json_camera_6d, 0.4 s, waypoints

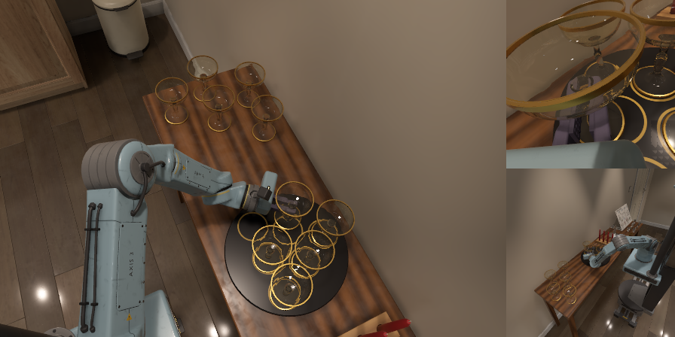R 95 102 958, 96 28 6, -22 85 -47, 9. Camera 980, 6 -48 -88
{"arm": {"position": [0.095, 0.102, 0.958], "rotation": [0.181, -0.439, -0.880, -0.221, 0.854, -0.471], "gripper": 0.009}}

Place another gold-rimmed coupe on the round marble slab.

{"arm": {"position": [0.095, 0.130, 0.950], "rotation": [0.176, -0.430, -0.885, -0.303, 0.832, -0.464], "gripper": 0.000}}
